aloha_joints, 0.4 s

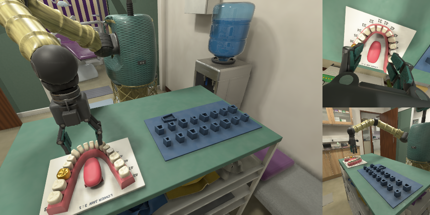R joints 132 41 32 84 -56 -70 24, 834 -415 143, 1 -1 -100, 4 100 -1, 75. Torso joints 603. Base. Camera 1250 -351 478, -76 36 -54, 44 90 -2
[2.302, 0.714, 0.564, 1.468, -0.969, -1.218, 0.410, 0.67, 0.603, 0.000, 0.000, 0.000]

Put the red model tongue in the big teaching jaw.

[2.494, 0.822, 0.494, 1.736, -1.028, -1.226, 0.532, 0.67, 0.603, 0.000, 0.000, 0.000]
